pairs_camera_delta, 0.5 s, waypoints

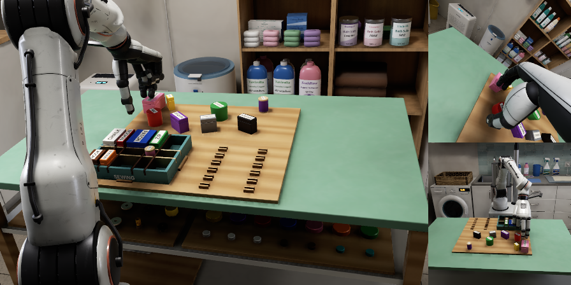R -213 -124 1268, 11 88 46, 30 -47 83, 88, tips 21 11 177, 34 121 178, 9 121 178, -14 58 92, -31 56 83. Base. Camera 559, -8 -88 -47

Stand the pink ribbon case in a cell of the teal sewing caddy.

position x=+26 y=-38 z=+79 rotation rx=+1.1 ry=+1.3 rz=+1.7 grip=+1 thumb thumb_x=+0 thumb_y=+0 thumb_z=+0 middle middle_x=+0 middle_y=+0 middle_z=+0 ring ring_x=+0 ring_y=-1 ring_z=+2 little little_x=+1 little_y=-1 little_z=+1 | base forward=+0 left=+0 turn_left=+0.0
